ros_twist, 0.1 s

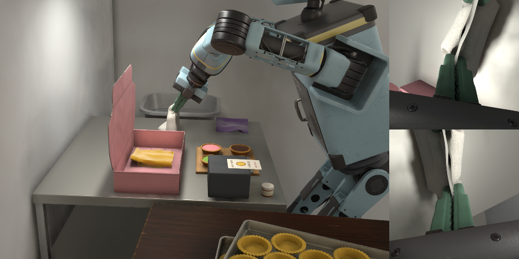R 527 -115 106, 51 17 -84, 85 1 52, 2. L 531 -33 108, 51 -20 -84, -85 0 -52, 2. Base. Camera 458 1451 580, 0 -94 -35, -100 -1 3

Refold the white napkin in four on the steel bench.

right_twist: {linear: {x: -0.050, y: 0.003, z: -0.023}, angular: {x: 0.00, y: 0.00, z: 0.00}}
right_gripper: {position: 0.000}
left_twist: {linear: {x: -0.045, y: 0.004, z: -0.023}, angular: {x: 0.00, y: 0.00, z: 0.00}}
left_gripper: {position: 0.000}
cmd_vel: {linear: {x: 0.000, y: 0.000}, angular: {z: 0.00}}
